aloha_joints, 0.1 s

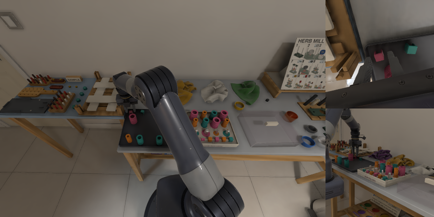R joints -37 57 57 0 66 30, 530 349 842, 0 0 -100, 11 -99 0, 35. Torso joints 451. Base. Head 0 50. Camera 18 155 1472, 64 0 -77, 0 -100 0
[-0.638, 0.995, 0.993, -0.003, 1.153, 0.525, 0.32, 0.451, 0.000, 0.000, 0.000, -0.001, 0.877]

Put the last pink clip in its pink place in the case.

[-0.639, 1.011, 0.997, -0.003, 1.136, 0.525, 0.12, 0.451, 0.000, 0.000, 0.000, 0.000, 0.877]
